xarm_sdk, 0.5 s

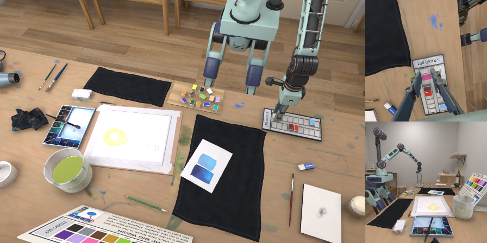R 501 220 74, -1 0 -100, -100 -7 1, 29. Base. Camera 1176 5 936, -52 -16 -84, -26 97 -2
arm.set_servo_cartesian([501.1, 219.8, 74.4, 179.5, -0.1, -85.9])
arm.set_gripper_position(179)
base.move(0.0, 0.0, 0.0)

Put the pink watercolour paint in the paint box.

arm.set_servo_cartesian([511.2, 263.2, 50.1, 179.4, 0.1, -89.5])
arm.set_gripper_position(118)
